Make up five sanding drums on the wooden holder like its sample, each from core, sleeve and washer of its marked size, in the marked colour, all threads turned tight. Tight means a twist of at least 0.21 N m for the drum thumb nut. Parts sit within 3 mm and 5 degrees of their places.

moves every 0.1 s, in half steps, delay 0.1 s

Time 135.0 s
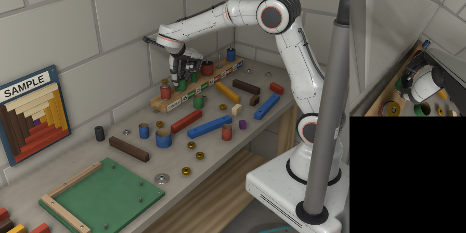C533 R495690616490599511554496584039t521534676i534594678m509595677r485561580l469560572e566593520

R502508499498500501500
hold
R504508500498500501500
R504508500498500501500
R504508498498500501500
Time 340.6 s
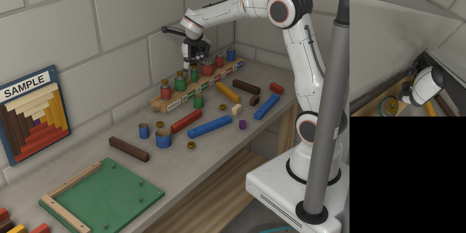C533 R503686633487599503522500598012t528544654i525593656m509562606r486557593l470555585e575591523

R523498497
R524502510i499499500
Rt499499500
R510500498
Ri500497499
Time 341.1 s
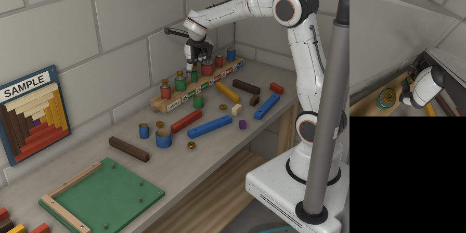C533 R506686630486599503521500598017t525541654i524595657m509562606r486557593l470555585e577589521

Ri500496499
R509502496
R523502493i500495498
R538502486i500494498
R536502476
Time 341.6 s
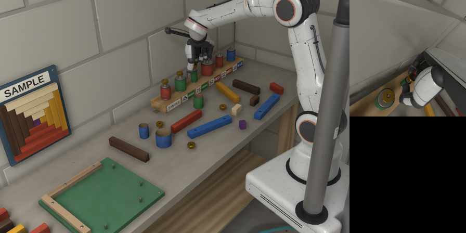C533 R508686630487599503521500598018t524540654i524597658m509562606r486557593l470555585e578589520

R526500474i501490497
R522500500i501490497
R524500531i501491497
R515500552i500497499
R502498551i499503501
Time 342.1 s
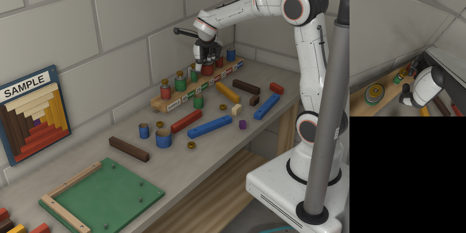C533 R515686630486599503522500598014t524540654i525589655m509562605r486557593l470555585e582587518

R488498522
R479498496t501501500i499504501
R466498492
R461498505t505503500
R465498519t507505500
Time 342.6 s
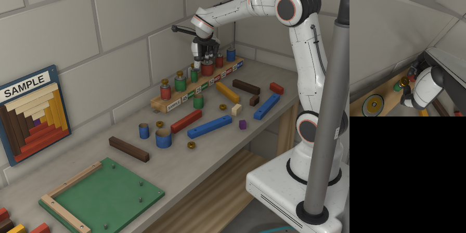C533 R512686635486599502522501598020t520536655i524593656m509562606r486557593l470555585e578589523

R478498525t507508499
R480498500t503509498
R477498466t501508498
R488496444t498502499
R504496446t497498500
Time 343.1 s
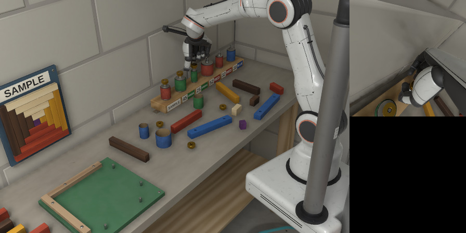C533 R504686635487599503522500598013t527543654i524593656m509562606r486557593l470555585e574591525

R517498473
R525500503t498497501i500499500
R538502503i500497499
R547500493t500499500i500497499
R541502479i500494498
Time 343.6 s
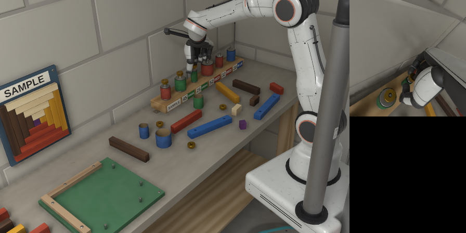C533 R507686630487599503521500598018t524541655i524597658m509562606r486557593l470555585e578589520

R530502474i500491498
R523500499i501490497
R524498531i501491497
R515500552i500497499
R502500551i500502500
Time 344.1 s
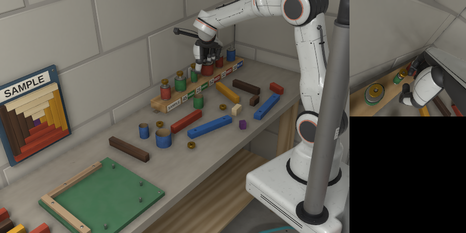C533 R515686630486599503522500598015t524540654i525590656m509562605r486557593l470555585e582587518

R486498523i500503501
R477496497
R467498494
R461498505t505503500
R465496519t508505500
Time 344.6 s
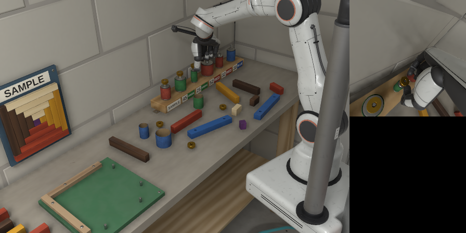C533 R512686635487599502522501598019t518537655i525592656m509562606r486557593l470555585e578590523

R469498524t512507499
R467498505t515512497
R477500475500500500500t507513496i499500500
R494496470502488499500t500502499
R515494485500476500500t496498501
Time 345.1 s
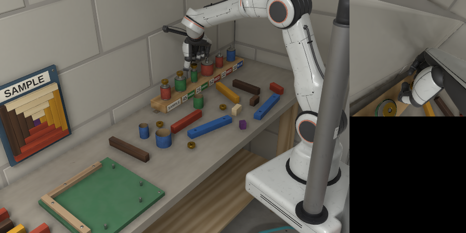C533 R504687635486599503521500598013t529543654i525593656m509562606r486557593l470555585e574591525

R529496492498464501500t495496501
R534498494498454501500
R524496496501454502500
R511494500501458502500
R504496500499462503500
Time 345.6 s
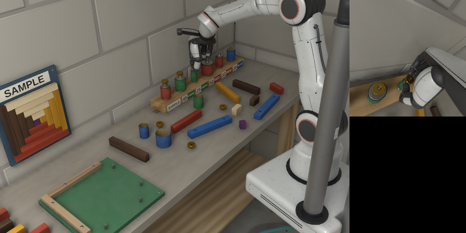C533 R509686632487599498486500599015t525541654i524593656m509562606r486557593l470555585e582588521

R503498503499462503500
R501498502501462502500
R501496502501462502500
R502496499499466503500
R501496502499470503500
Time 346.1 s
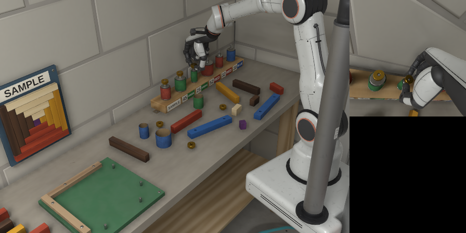C533 R509686632489599494451500587015t525541654i524593656m509562606r486557593l470555585e584589524

R502498499499482503500
R502498499
hold
hold
R504502498t500503500i500498500
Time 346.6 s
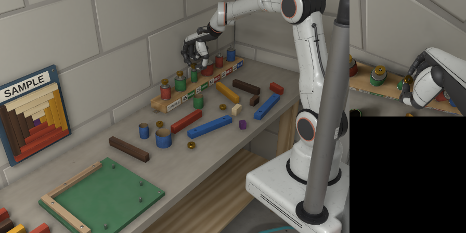C533 R509686633489599491439500580015t525541654i524593656m509562606r486557593l470555585e584590527

R504504500t500506500i501495500
hold
Rt500499500i501495500
R502498499i500499500
Rt500507497i501492496m500500498r500500498l500500498
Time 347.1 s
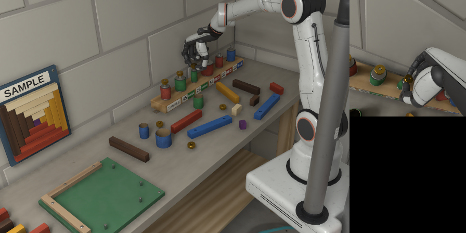C533 R510687633489599491440500580012t525542655i525589657m509562605r486557593l470555585e584590527

Rt501517493i502484492m500499495r500500496l501500496
Rt502518493i503484492r500500496l501501496
Rt501515495i503486494m500500495r500500496l501501496
R501496497500510500500t501517494i503484493m500500495r500501496l501501496
R501496497500524500500t501519492i503482491r500501496
R501498497502528499500t502522490i504480489m500500496r500501496l500501497
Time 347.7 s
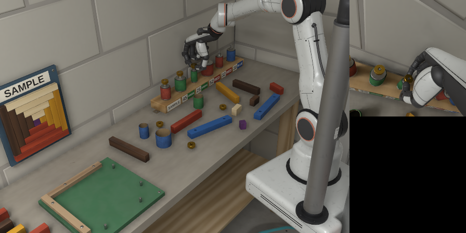C533 R510687633489599491442500582008t525545654i526587656m509562598r486557588l470557579e584590527

R501498497502526499500t503522490i504479489m500500496r500501496l500501497
R502498499500528500500m500500496r500501496l500501497
R501498497500528500500m500500496r500501496l500501497
R501498497502528499500
R501498497501528497500t506521490m500502498r499502498l500501498
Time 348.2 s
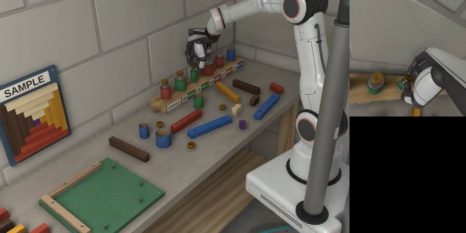C533 R510687633486599495467500594007t522546654i527586656m509561592r486559582l469558574e584588522

R501498497499528498500t507519492i502482491m500502498
R504498498499528498500t508521491i502480489r499502499
R504498498499528498500m500501499
R501498497499528498500
R501498497500530500500
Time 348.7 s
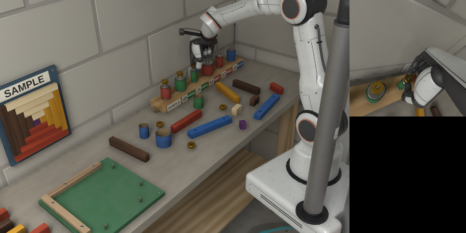C533 R510687633486599499492500600007t521546654i526586656m509564589r485561580l469559572e582588521

R503498497502528499500
R503498497501522497500
R502498499499516498500t510522490
R502498499500496500500
hold
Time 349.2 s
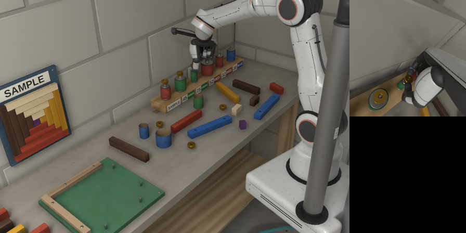C533 R510687633486599502514500599008t520546654i526586656m509564589r485561579l469559572e579589521

hold
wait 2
Rt507516493i502486493
Rt502505498i500496498
Rt500499500i500501500
Rt500499500
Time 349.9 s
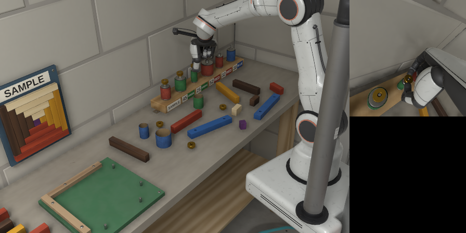C533 R510687633486599502509500600009t520545654i525586656m509564589r485561579l469559572e580588521

Rt501498500i500501500
Rt501498500i500502500
Rt501496500i500503499
Ri500503500
Rt501499500i500503500m500499503r500499502l500499502
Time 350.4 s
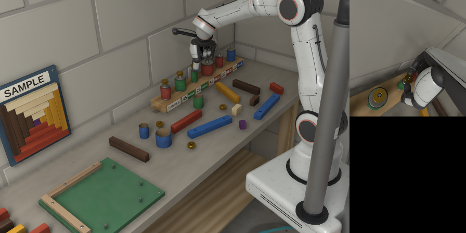C533 R510687633486599502509500600015t521541654i525590656m509564589r485561579l469559572e580588521

Rt502500500m500499508r501496505
Rt502501501i499501501m500497511r501498508l500497507
Rt502500501m500498510r501499506l500499504
Rm500500508r500500504l502498508
Rt501500500m500501505r499500503
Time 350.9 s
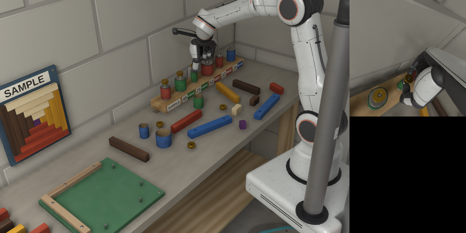C533 R510687633486599502510500600015t523540655i524593657m509561601r487558587l468557578e580588521

Rr499500503l501499505
R501494497t501498500i500502500r500500503
R501480497t500498500m500500501r500500503l500500502
R501466497501498502500r500500503
R494464492501490502500
